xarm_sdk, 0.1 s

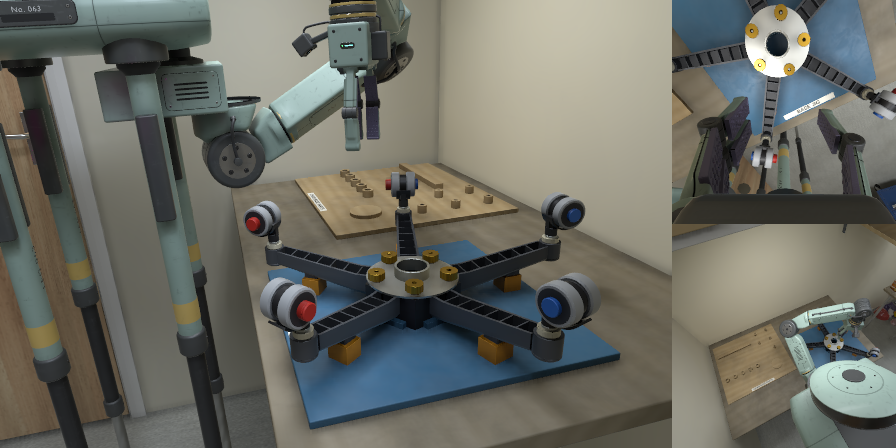R 398 -297 291, 1 -2 -100, -48 -88 1, 72. Base. Camera 197 -978 419, 21 91 -35, 97 -25 -6
arm.set_servo_cartesian([397.6, -296.7, 290.5, 179.4, -0.8, -28.6])
arm.set_gripper_position(509)
base.move(0.0, 0.0, 0.0)

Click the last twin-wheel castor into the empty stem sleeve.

arm.set_servo_cartesian([369.5, -245.1, 298.5, 179.5, 0.3, -37.1])
base.move(0.0, 0.1, 0.0)
